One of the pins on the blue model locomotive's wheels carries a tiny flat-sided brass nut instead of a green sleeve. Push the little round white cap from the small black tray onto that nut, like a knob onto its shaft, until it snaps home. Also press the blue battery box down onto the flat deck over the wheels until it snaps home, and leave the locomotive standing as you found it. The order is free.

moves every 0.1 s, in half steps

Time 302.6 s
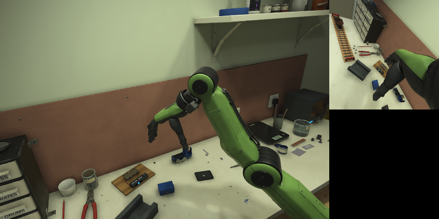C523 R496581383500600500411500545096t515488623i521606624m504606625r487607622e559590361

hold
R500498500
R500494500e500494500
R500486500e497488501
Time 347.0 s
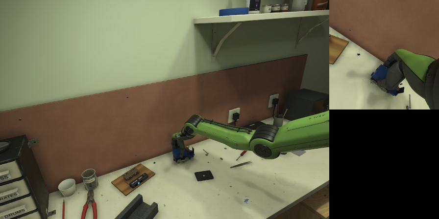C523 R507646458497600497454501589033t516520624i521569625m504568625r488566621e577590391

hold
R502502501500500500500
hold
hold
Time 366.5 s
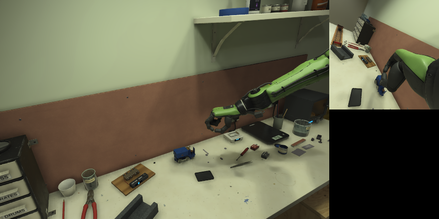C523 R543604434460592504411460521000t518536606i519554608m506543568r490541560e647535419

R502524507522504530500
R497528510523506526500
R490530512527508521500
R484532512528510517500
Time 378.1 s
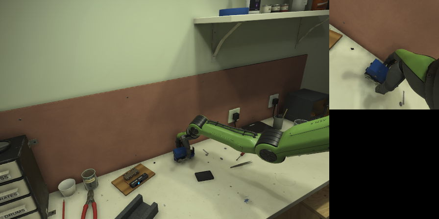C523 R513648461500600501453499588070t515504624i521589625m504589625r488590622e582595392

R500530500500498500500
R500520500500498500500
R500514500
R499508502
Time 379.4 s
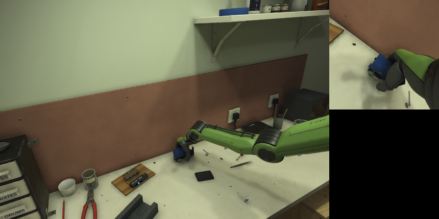C523 R513653461500600501452499588054t515512624i521580625m504581626r488579622e581595392

Rt500502500i500499500m500499500
Rt500507500i500497500m500498500
Rt501512499i500495499m500497499
Rt501512499i500494499r500497500
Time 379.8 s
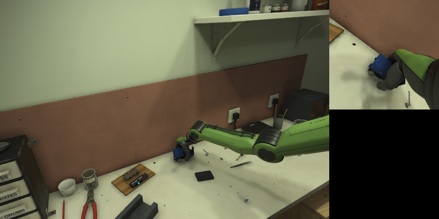C523 R513653461500600501452499588048t515515624i521579625m504579625r488578622e581595392

Rt501512498i500492499m500496499r500495500
Rm500496499r500495500
Rt500499500i500499500m499499500r500502500
Rt500499500r500504500
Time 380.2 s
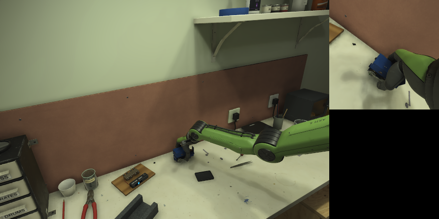C523 R513653461500600501452499588049t515515624i521579625m504579625r488575622e581595392

Ri500498500
Rm500498500
Rt500502500
Rt500497500i500503500m500504500r500506500
Rt500490500i500511500m500512500r500511500
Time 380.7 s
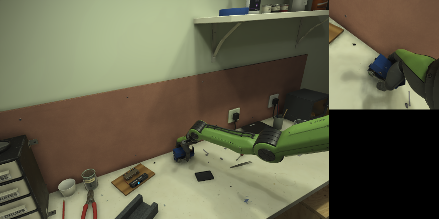C523 R513653461500600501452499588051t515513624i521579625m504579625r488579622e581595392

Rt500489500i500512500m500514500
Rt500493500i500507500m500507500
Rt500499500i500501500m500501500
hold
hold
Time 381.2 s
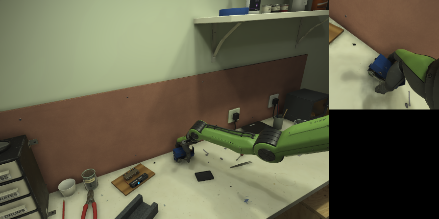C523 R513653461500600501452499588069t515505624i521589625m504589625r488589622e581595392

Rm500499500
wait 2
R500486500
R498470499
R500452500503502499500
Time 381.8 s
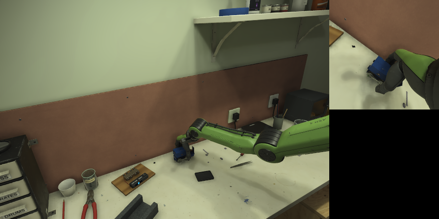C523 R513649461500600501452499588069t515505624i521589625m504589625r488589622e581595392

R501440498
R501428496
R502424492501502498500
R508432480
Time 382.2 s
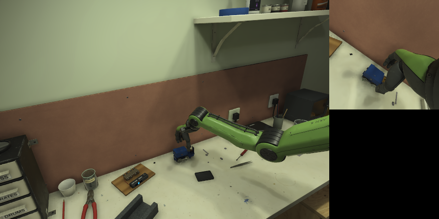C523 R514634460501600503454498589069t515505624i521589625m504589625r488589622e583595393

R512446468501500498500
R512462468
R510472476
R504486487500500500500
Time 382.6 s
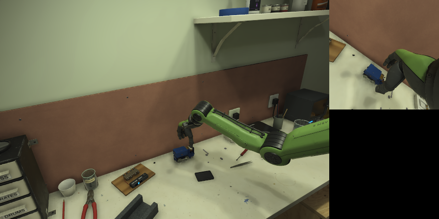C523 R516627454502600504454498589069t515505624i521589625m504589625r488589622e586598392

hold
hold
hold
hold
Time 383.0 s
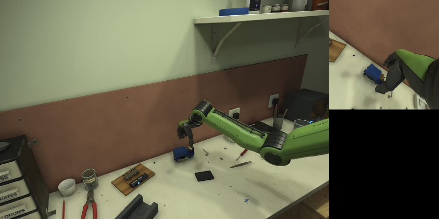C523 R516627454502600503454498589069t515505624i521589625m504589625r488589622e586598392

hold
hold
hold
hold
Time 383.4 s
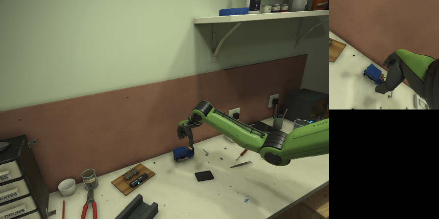C523 R516627454502600503454498589069t515505624i521589625m504589625r488589622e586598392

done
